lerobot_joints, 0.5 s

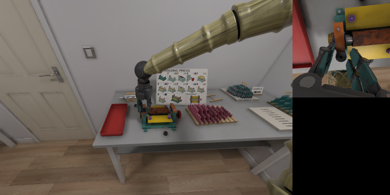R joints 145 21 47 116 135 60 85, 592 -10 133, 0 0 -100, -37 -93 0, 38. Torso joints 463. Base. Camera 139 -4 511, 83 -3 -55, -4 -100 0
{"j1.pos": 145.1, "j2.pos": 20.5, "j3.pos": 47.1, "j4.pos": 116.4, "j5.pos": 134.8, "j6.pos": 59.9, "j7.pos": 84.5, "grip.pos": 34, "t1.pos": 462.7, "forward.pos": 0.0, "left.pos": 0.0, "turn_left.pos": 0.0}

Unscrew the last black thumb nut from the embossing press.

{"j1.pos": 145.0, "j2.pos": 20.5, "j3.pos": 47.0, "j4.pos": 116.5, "j5.pos": 134.8, "j6.pos": 59.7, "j7.pos": 84.6, "grip.pos": 0, "t1.pos": 462.7, "forward.pos": 0.0, "left.pos": 0.0, "turn_left.pos": 0.0}
